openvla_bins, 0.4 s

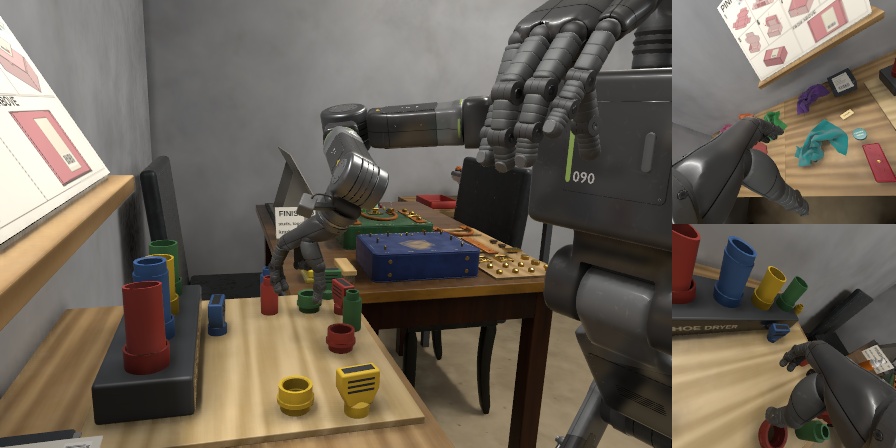R -63 112 871, -3 97 22, -80 -15 58, 64, tips 15 7 124, 24 86 125, 6 86 126, -10 41 66, -21 39 60. L 162 -59 396, -2 97 22, 84 -10 53, 96, tips 15 12 123, 21 -106 124, 4 -106 125, -13 -107 122, -28 -104 102. Base. Camera 434, 2 -97 -22

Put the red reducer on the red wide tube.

173 158 148 128 128 128 169 128 128 128 128 128 128 128 128 128 128 128 128 128 128 128 128 128 128 128 128 128 255 128 128 128 128 128 128 128 128 128 128 128 128 128 128 128 128 128 128
